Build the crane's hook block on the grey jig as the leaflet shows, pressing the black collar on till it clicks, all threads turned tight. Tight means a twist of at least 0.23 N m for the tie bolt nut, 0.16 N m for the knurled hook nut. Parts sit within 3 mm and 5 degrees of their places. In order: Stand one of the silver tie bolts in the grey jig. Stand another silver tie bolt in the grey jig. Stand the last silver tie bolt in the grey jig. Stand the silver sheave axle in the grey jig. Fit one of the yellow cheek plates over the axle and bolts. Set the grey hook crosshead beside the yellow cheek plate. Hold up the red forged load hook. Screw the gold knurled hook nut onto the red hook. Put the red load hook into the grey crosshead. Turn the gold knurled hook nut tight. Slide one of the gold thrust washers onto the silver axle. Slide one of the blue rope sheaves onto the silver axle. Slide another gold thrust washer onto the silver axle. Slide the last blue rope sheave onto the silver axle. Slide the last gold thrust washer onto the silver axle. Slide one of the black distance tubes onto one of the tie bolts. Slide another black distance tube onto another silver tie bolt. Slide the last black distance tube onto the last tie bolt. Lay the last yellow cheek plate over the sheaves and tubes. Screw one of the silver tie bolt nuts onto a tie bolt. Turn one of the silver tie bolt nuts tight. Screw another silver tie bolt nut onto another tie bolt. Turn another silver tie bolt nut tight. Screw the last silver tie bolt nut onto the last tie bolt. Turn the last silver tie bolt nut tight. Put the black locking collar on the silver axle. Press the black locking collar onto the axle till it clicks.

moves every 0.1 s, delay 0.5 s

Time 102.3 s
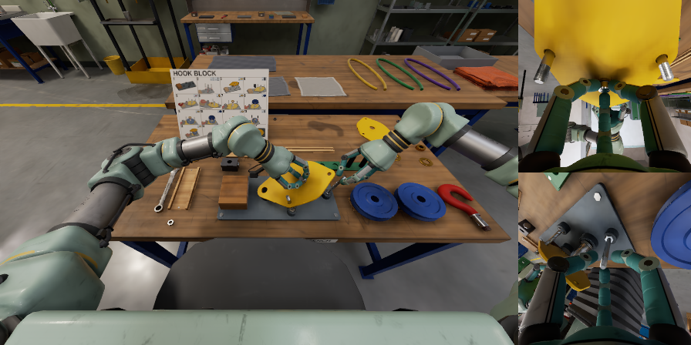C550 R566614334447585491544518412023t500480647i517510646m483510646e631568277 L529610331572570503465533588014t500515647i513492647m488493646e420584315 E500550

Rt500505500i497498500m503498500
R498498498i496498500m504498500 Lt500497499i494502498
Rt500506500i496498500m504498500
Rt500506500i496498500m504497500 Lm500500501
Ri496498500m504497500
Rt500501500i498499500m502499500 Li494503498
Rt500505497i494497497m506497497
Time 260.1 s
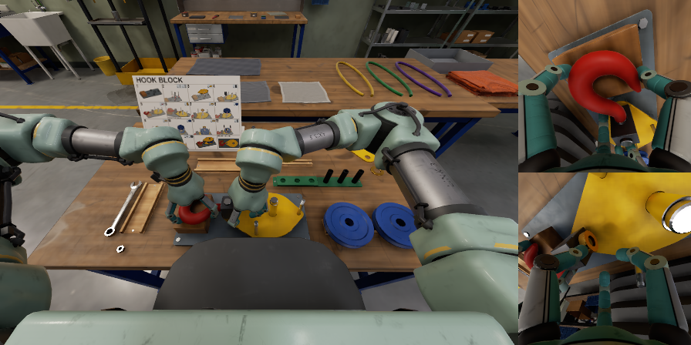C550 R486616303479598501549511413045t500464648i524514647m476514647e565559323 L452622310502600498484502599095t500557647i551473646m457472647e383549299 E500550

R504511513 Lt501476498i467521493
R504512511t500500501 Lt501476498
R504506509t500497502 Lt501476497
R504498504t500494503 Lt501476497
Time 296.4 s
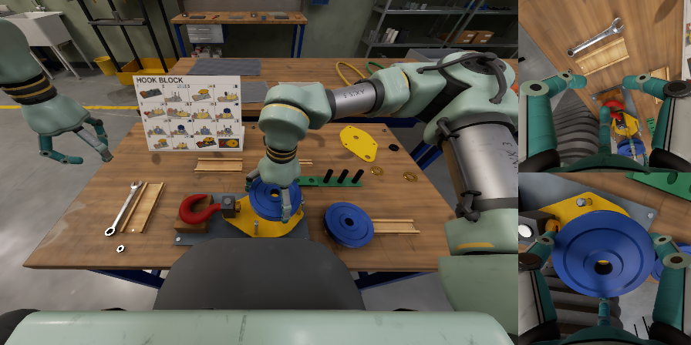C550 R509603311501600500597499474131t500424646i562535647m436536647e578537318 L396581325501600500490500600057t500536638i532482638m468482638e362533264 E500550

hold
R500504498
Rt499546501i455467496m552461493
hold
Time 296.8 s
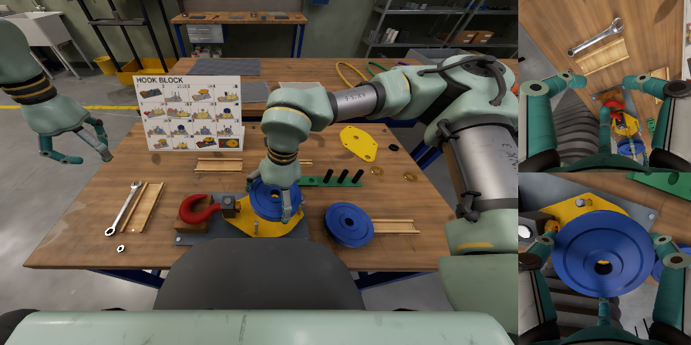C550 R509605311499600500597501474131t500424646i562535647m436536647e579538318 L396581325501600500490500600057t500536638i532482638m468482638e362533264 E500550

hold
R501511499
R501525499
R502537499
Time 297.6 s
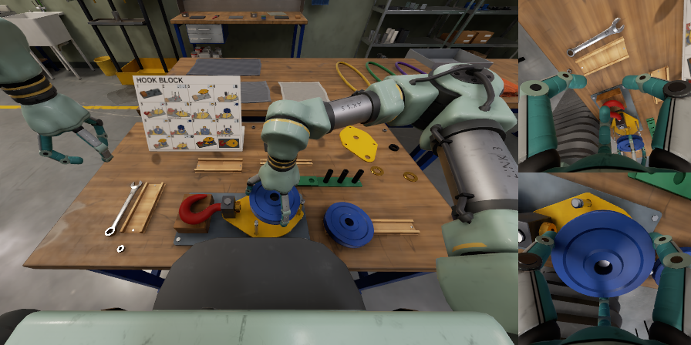C550 R509609311499600501597501474131t500424646i562535647m436536647e579541319 L396581325501600500490500600057t500536638i532482638m468482638e362533264 E500550

hold
hold
Rt499546501i456470497m552460493
hold
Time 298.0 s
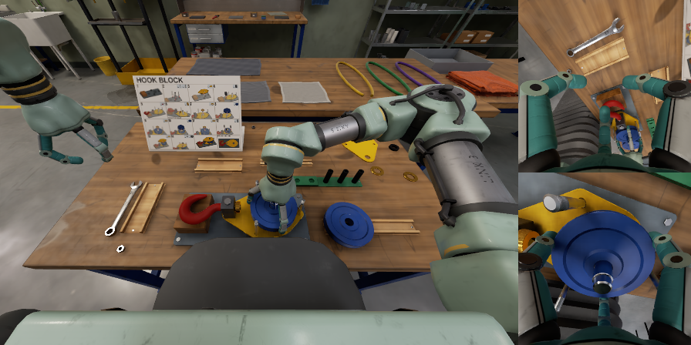C550 R509622311499600501597501474131t500424646i562534647m436536647e578550320 L396581325501600500490500600057t500536638i532482638m468482638e362533264 E500550

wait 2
R501499499t499523504i477485503m528480503
Rt500501500i500500501m500500501
Rt500499500i501501500m499501500
Rt500498500i501500500m498501500
Rt500498501i502500501m498500501
Rt500495501i505503501m496502501
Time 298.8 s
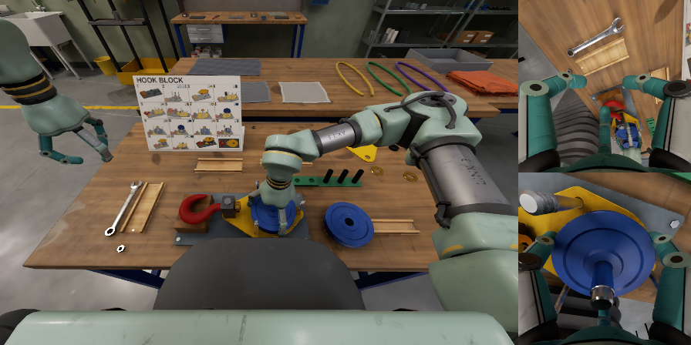C550 R509625311499600501597501474133t500422646i564535647m435536647e578553320 L396581325501600500490500600057t500536638i532482638m468482638e362533264 E500550

Ri505504500m496503500
Rt500499500m498502500
R501491498t500502500i501502499
R501476498
R501457499
R501441499
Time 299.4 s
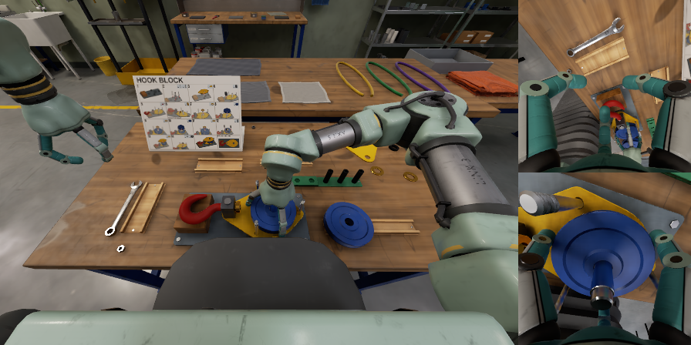C550 R509625312499600501597501474142t500418646i568537648m431539647e578553320 L396581325501600500490500600057t500536638i532482638m468482638e362533264 E500550

R500435499
R501439498
R501453498
R501472498
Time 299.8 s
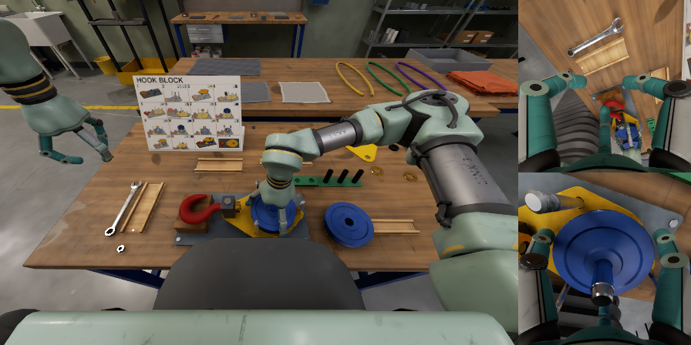C550 R509623311499600501597502474142t500418647i571540647m429541647e578551320 L396581325501600500490500600057t500536638i532482638m468482638e362533264 E500550

hold
hold
hold
hold
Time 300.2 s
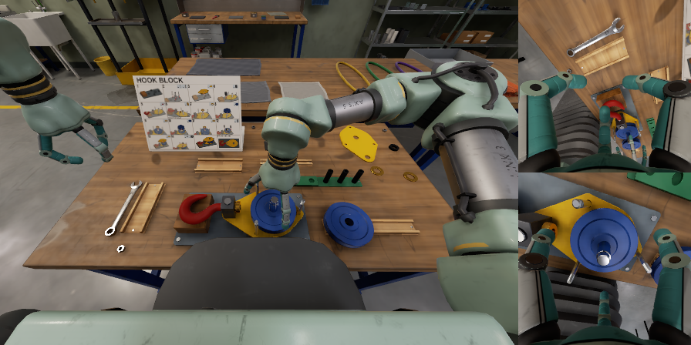C550 R509605312499600502597502474142t500418647i571541647m429541647e579539318 L396581325501600500490500600057t500536638i532482638m468482638e362533264 E500550

hold
B497496506
R501499499 B492489516
B486480529
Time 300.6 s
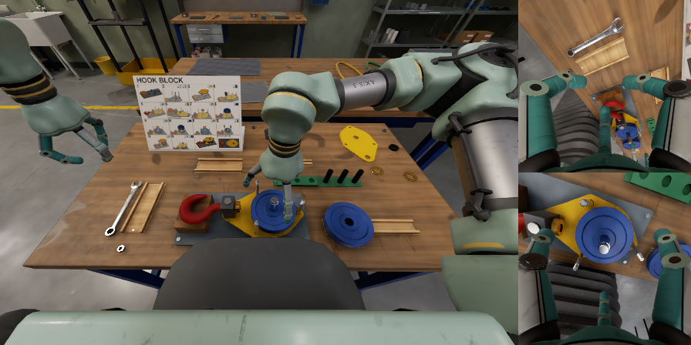C550 R509598311499600501597502474142t500418647i571541647m429541647e579534317 L396581325501600500490500600057t500536638i532482638m468482638e362533264 E500550

B481471541
B477463552
B473456561
B469450569
B466445576
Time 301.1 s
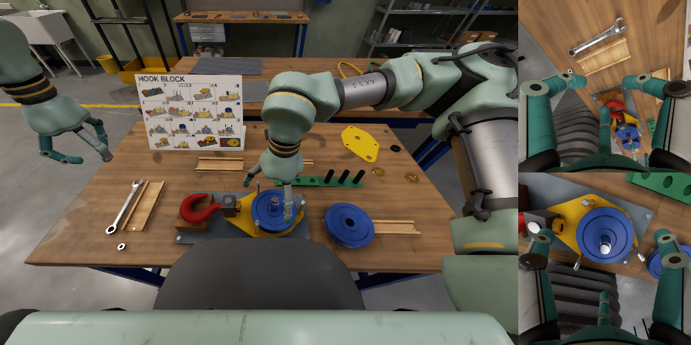C550 R509599311499600501597501474142t500418647i571541647m429541647e581534316 L396581325501600499490501600057t500536638i532482638m468482638e363533263 E500550

B465442581
B465440583
B464439584
B464440584
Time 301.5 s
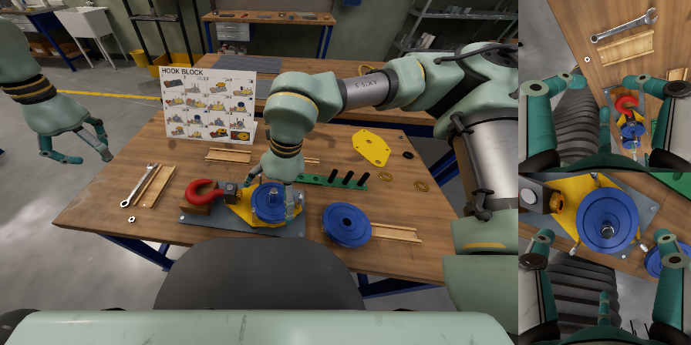C550 R510598311499600501597502474142t500418647i571541647m429541647e581534317 L396581325501600500490500600057t500536638i532482638m468482638e363533264 E500550

B465442581
B467446576
B470451569
B473457561
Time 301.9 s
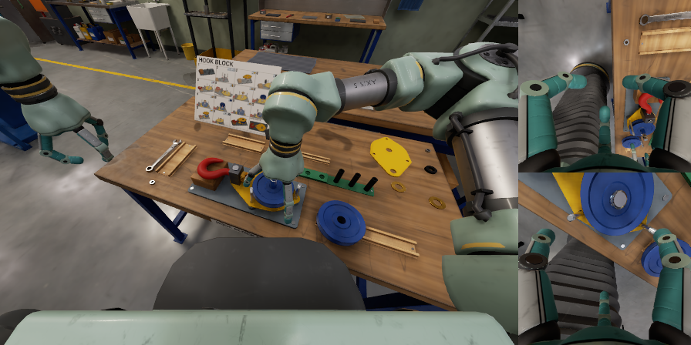C550 R510598311499600501597501474142t500418647i571541647m429541647e580534318 L396581325501600500490500600057t500536638i532482638m468482638e362533265 E500550

B477463551
B481471540
B487480529
B493489517
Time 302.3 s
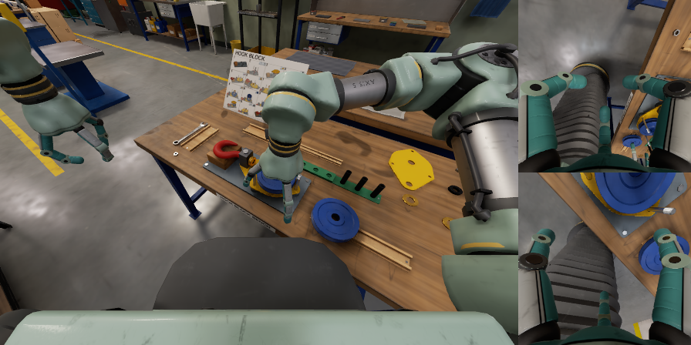C550 R509598312499600501597502474142t500418647i571541647m429541647e579534318 L396581326501600500490500600057t500536638i532482638m468482638e362533265 E500550

hold
hold
hold
hold
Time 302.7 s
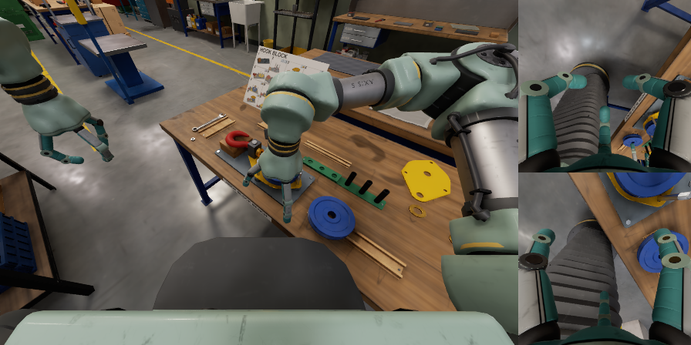C550 R509598312499600501597502474142t500418647i571541647m429541647e579534318 L395581326501600500490500600057t500536638i532482638m468482638e361533265 E500550

hold
hold
hold
hold
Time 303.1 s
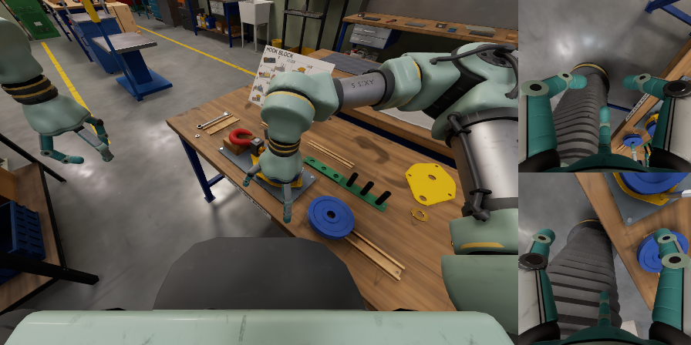C550 R509599312499600501597502474142t500418647i571541647m429541647e579534318 L395581326500600500490500600057t500536638i532482638m468482638e362533265 E500550

hold
hold
hold
hold
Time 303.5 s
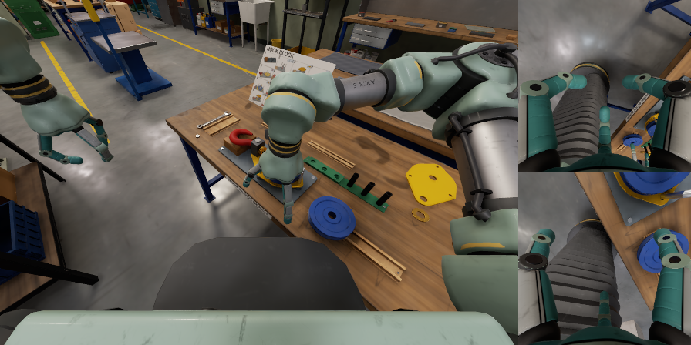C550 R509598311499600501597502474142t500418647i571541647m429541647e579534317 L396581325501600500490500600057t500536638i532482638m468482638e362533264 E500550

E493500
E470500
E437500
E405500
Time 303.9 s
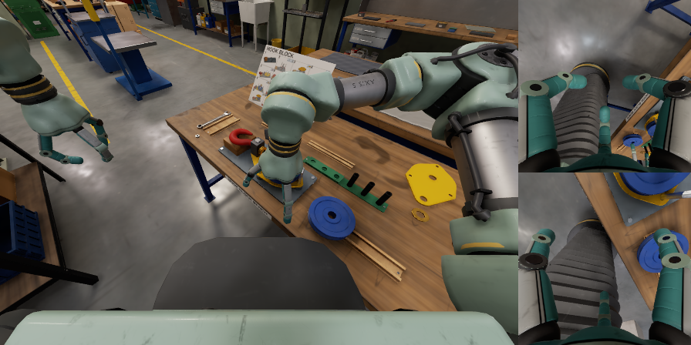C550 R509598311499600501597501474142t500418647i571541647m429541647e579534317 L396581325501600500490500600057t500536638i532482638m468482638e362533264 E500550

E385500
E385500
E406500
E440500
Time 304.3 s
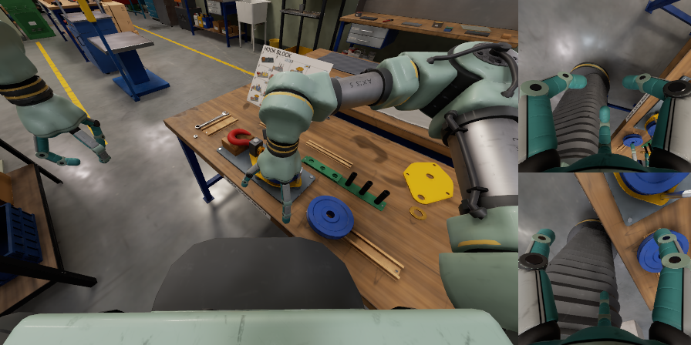C550 R507598312499600501597501477142t500418647i571541647m429541647e577534319 L393581322501600500488500599057t500536638i532482638m468482638e361533260 E499550

hold
hold
hold
hold
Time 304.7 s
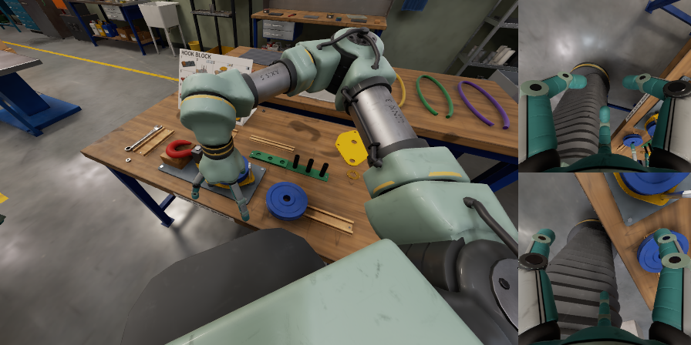C550 R473598308498600501598501518142t500418647i571541647m429541647e534534343 L364581273501600500449500586057t500536638i532482638m468482638e360533203 E475550

hold
hold
hold
hold
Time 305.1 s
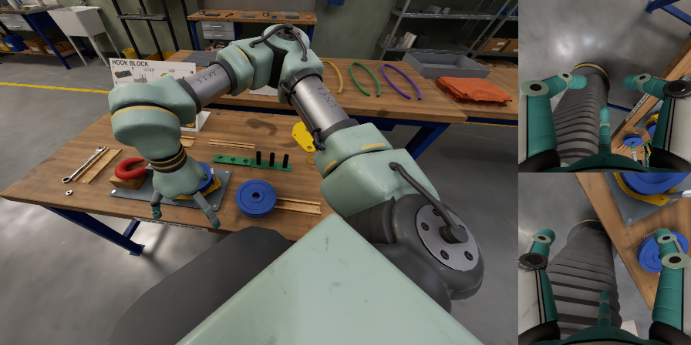C550 R457598301498600500593501538142t500418647i571541647m429541647e510534348 L358581244500600500432500574057t500536638i532482638m468482638e368533175 E463550

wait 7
R512501506500506500500t500505500i496498500m505498500
R524503514500514500500t500512500i490494500m511494500
R539506526500523500500t500512500i490495500
R549508535500530500500t500510500i491495499m508495499
R554510543500534500500t500506500i491495499m509495499
R555512548500536500500t500505500i490495500m509495500
R554513550500537500500t500505500i489494500m510494500
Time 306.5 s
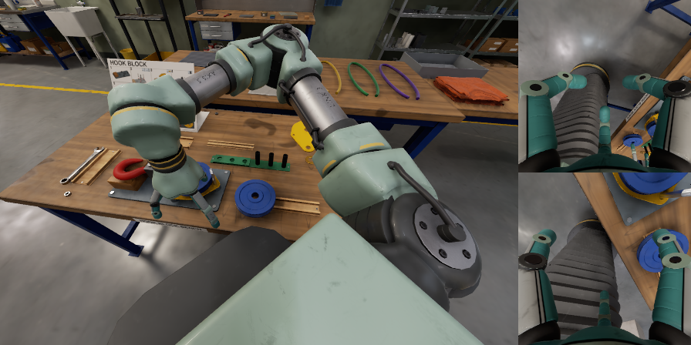C550 R458599302498600500593501536141t500421647i568539647m432539647e510534349 L358581244501600500432500573057t500536638i532482638m468482638e368533175 E463550

R553513551500537499500t500506500i489494500m510494500
R553513552500538499500t500508500i490494500m510494500
R554513552500538499500t500508499i490494498m510494499
R555514551500538500500t500508500i490494494m510494495
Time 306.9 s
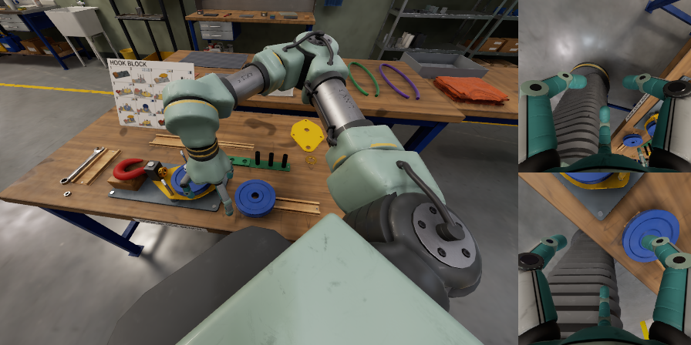C550 R472601313498600501600502505113t500434647i555532646m445532647e526538353 L358581244501600500432500573057t500536638i532482638m468482638e368533175 E463550

R556514549500537500500t500508500i493496495m509495493
R558514546500537500500t500509500i495497495
R560514543500537499500t500511496
R562514540500537499500i499499500
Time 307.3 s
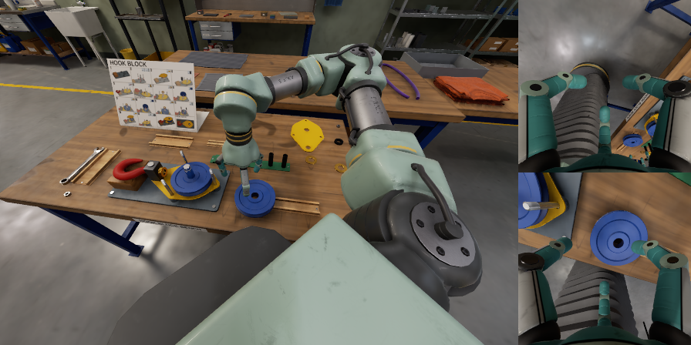C550 R488606329499600501594501465089t500442647i543525646m456525647e551543354 L358581244501600500432500573057t500536638i532482638m468482638e368533174 E463550

R564514537500537499500t500509499i490494496m511494496
R566515532500537500500t500501499i501500500m500501500
R568515528501538500500t500504499i497498499m504498499
R570514524501538500500t500512495i490494496m510494496
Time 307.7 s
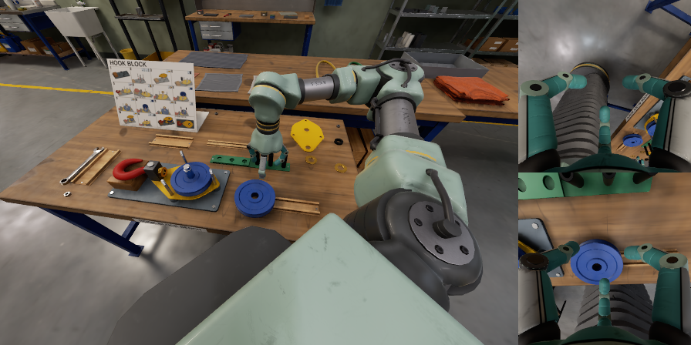C550 R505611345499600500572501431066t500453646i533519640m467519640e573548349 L358581244500600500432500573057t500536638i532482638m468482638e367533174 E463550

R572514520500538499500t500500497i503502501m496502501
R572514515500537500500t500497498
R573514511500537500500m491505503
R573515507500537500500
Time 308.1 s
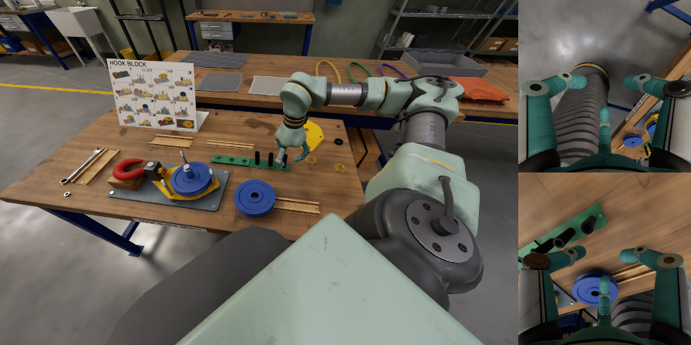C550 R525615357500600500539500408055t500461643i529517639m471517638e591553340 L358581244500600500432500573057t500536638i532482638m468482638e367533174 E463550

R573515505500537499500e529508460 Le500499502
R570515503500536499500t500500499
R564514503500533500500
R554512504500528500500
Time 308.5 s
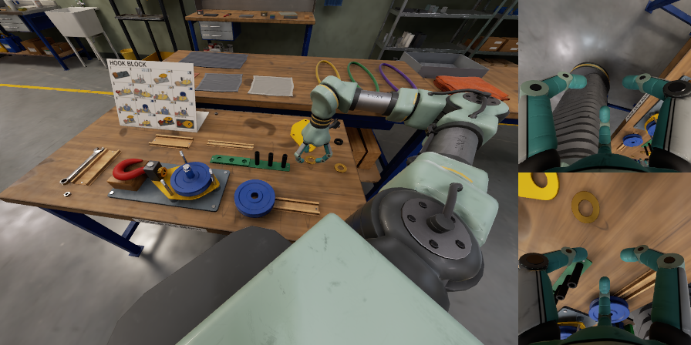C550 R547620363500600500498500400055t500463640i531518639m469518639e605556328 L358581244500600500432500573057t500536638i532482638m468482638e367533175 E463550

R542509505500522500500
R527505504500514499500t500499501
hold
hold
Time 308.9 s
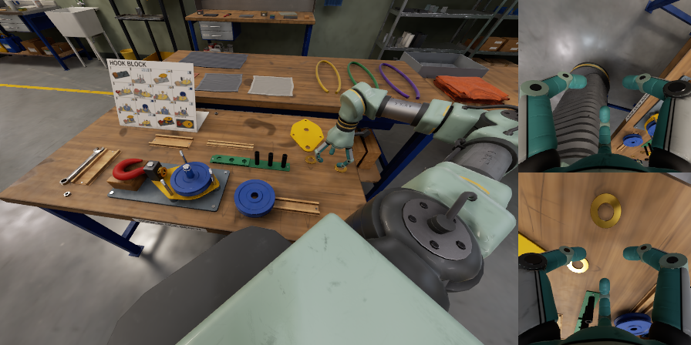C550 R569625366500600500459500409059t500463639i533519640m467519640e615558315 L357581244500600500432500573057t500536638i532482638m468482638e367533175 E463550

hold
hold
hold
hold
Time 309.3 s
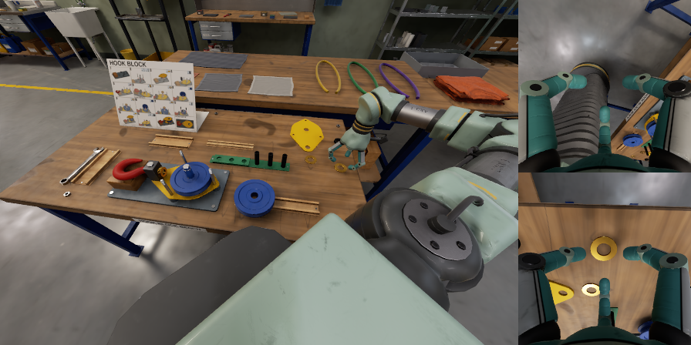C550 R582628367499600500439499420059t500462639i533519640m467519640e619559308 L357581244500600500432500573057t500536638i532482638m468482638e367533175 E463550

hold
R499499499
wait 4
R499510499
R499520498
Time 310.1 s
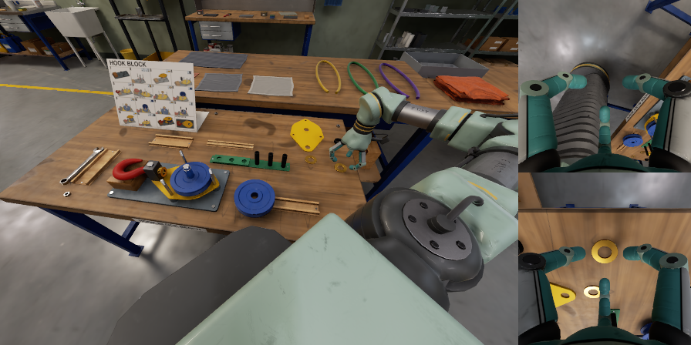C550 R583629367500600500439500421060t500462640i533519640m467519640e619559308 L357581244500600500432500573057t500536638i532482638m468482638e367533175 E463550

R499526498
R499524498t500503498i497498495m503498495
R500519499t500506493i496498494m504498494e497505504
R500514499t500505494i496498494m504498494
Ri496498497m504498497
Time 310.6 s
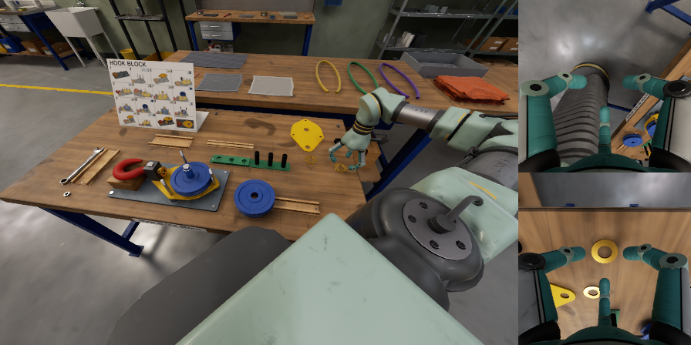C550 R582630367500600500439500421060t500462640i533519640m467519640e619559308 L357581244500600500432500573057t500536638i532482638m468482638e367533175 E463550

R500503499i496498498m504498498
Rt500501499i496498499m504498499
Rt500502499i495497500m505497500
Rt500503499i500499500m500499500
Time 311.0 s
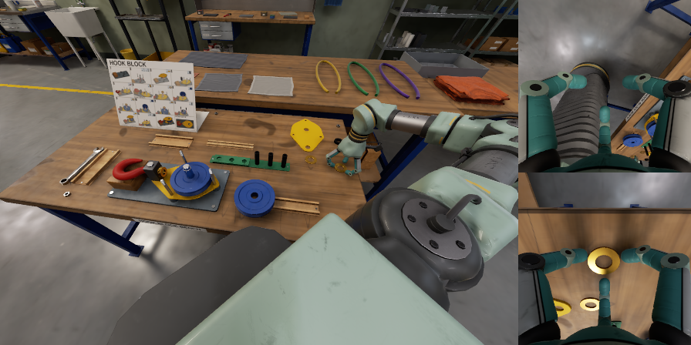C550 R582638367500600499439500421051t500466635i529517635m471517635e618560310 L357581244500600500432500573057t500536638i532482638m468482638e367533175 E463550

Rt500504500
Rt500502500i494497497m505497497
Rt500502500m506497497
hold
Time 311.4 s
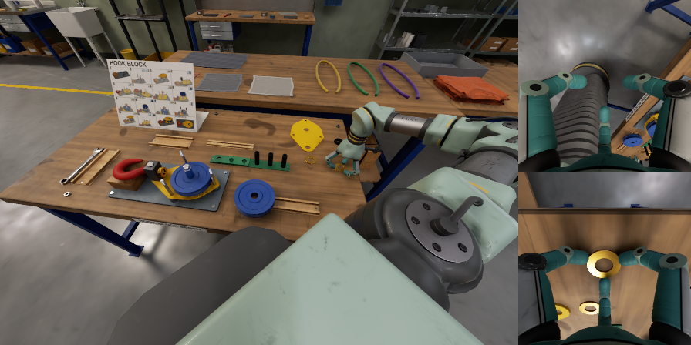C550 R582639367500600500439500421045t500468633i525515633m474515633e618561310 L357581244500600500432500573057t500536638i532482638m468482638e367533175 E463550

Rm506498498
R500497499
R500493499
R500485499
R499474499500498501500t500503498i493497497m506497497
R493464498500494500500t500504498i492497497m507497497
R481455495500487500500t500505498
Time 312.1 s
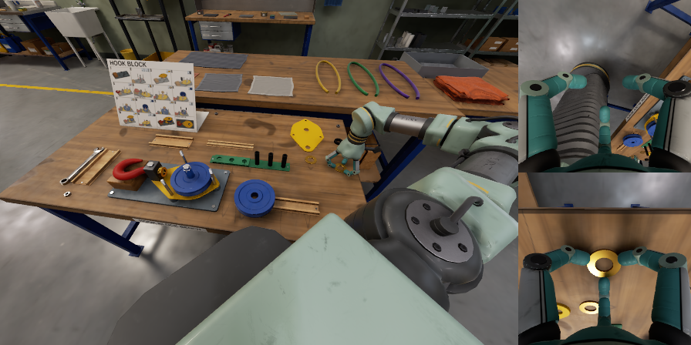C550 R582639367500600500439500421043t500469633i525514633m475514632e618561310 L357581244500600500432500573057t500536638i532482638m468482638e367533175 E463550

R467452493500482500500i491496496m508496496
R453454491500478500500t500506497i490496495m509496496
R443460489500476500500t500507497i490495495m510495496
R436466488500475500500i489495495m510495495
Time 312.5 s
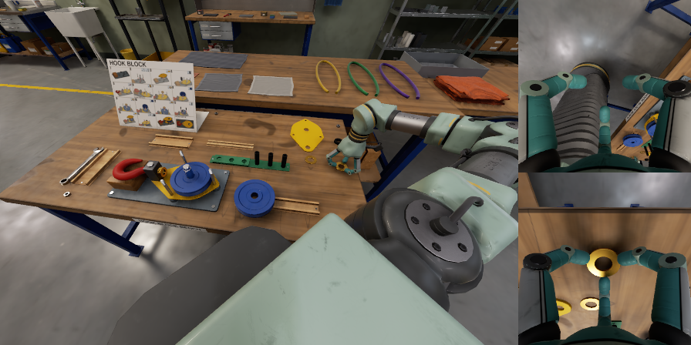C550 R582636367500600500439500421043t500469634i525514632m476514632e618560309 L357581244500600500432500573057t500536638i532482638m468482638e367533175 E463550

R433472487500475500500t500508496i488494494m511494494
R431476487500475500500
R430479487500475500500t500509496i487493493m513493493
R429482487500475501500
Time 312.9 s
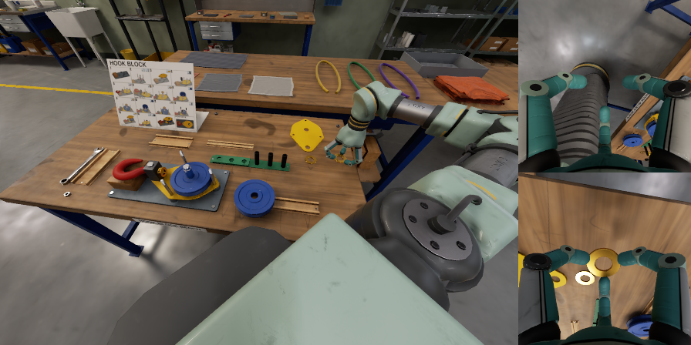C550 R574622366500600500452500412043t500469633i525514633m475514632e617558311 L357581244500600500432500573057t500536638i532482638m468482638e367533175 E463550

R429484487500475501500t500510495i485492492m514493492e454489545 Le500499501
R429486487500475501500e451487543
R429487487500475500500t500512494i484492491m515492491
R428488486500475500500i483491490m516491491
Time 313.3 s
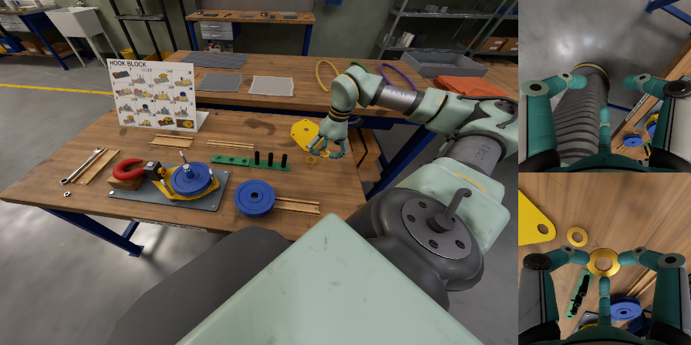C550 R554613362500600500477500403042t500469633i525514633m476514633e611556321 L357581244500600500432500573057t500536638i532482638m468482638e367533175 E463550

R428490486500475500500
R428491487500475501500t500513493i482490489m517491489
R428492486500475501500t500514493i481490489m518490489
R428493486500475501500
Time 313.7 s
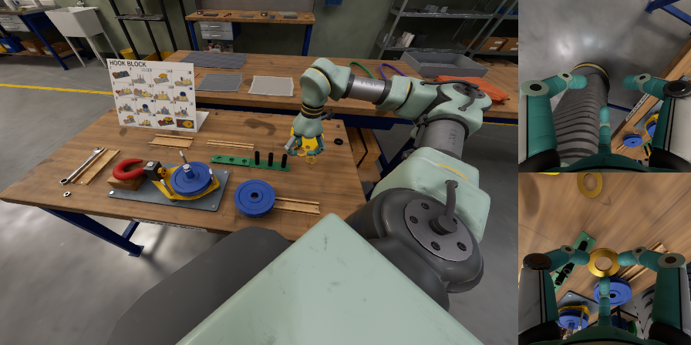C550 R531608358500600500505500400042t500469633i525514633m476514633e597553335 L358581244500600500432500573057t500536638i532482638m468482638e367533175 E463550

R428494486500475500500t500515492i480489487m519489488
R428495487500475500500
R428496487500475500500t500516491i479489486m521489487
R428497487500475501500t500517491i478488485m521488486
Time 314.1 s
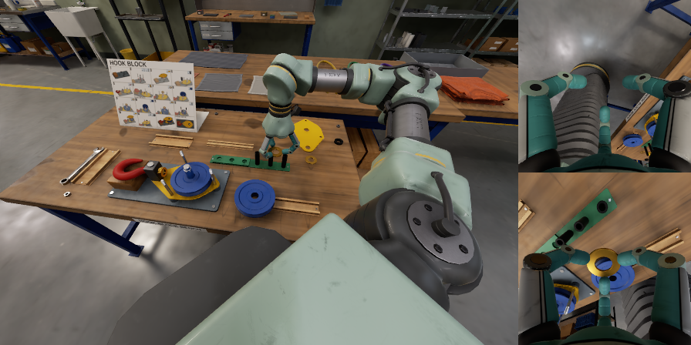C550 R509605354500600500531500405042t500469633i525514633m476514633e578550347 L358581244500600500432500573057t500536638i532482638m468482638e367533174 E463550

R428498487500475501500
R428499487500475501500t500517490i477488484m522488485
R429500487500476501500
R431501487500476501500
